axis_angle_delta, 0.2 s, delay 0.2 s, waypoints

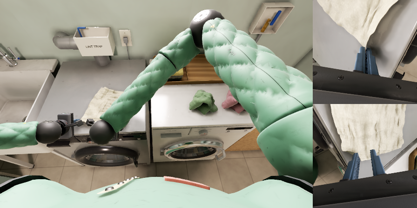R 462 195 59, 59 -1 -81, 81 -4 59, 25. L 483 420 26, 62 0 -79, -79 0 -62, 2. Base. Head 0 56. Camera 131 9 723, 55 0 -83, 0 -100 1

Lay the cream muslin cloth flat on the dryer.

right position: 4.3 -2.8 2.3; rotation: 0.24 0.60 -0.76 14.5; gripper: 2.6
left position: 0.0 0.0 0.0; rotation: 0.94 -0.31 0.13 0.4; gripper: 0.0
base: 0.0 0.0 0.0
head: -0.1 -0.2
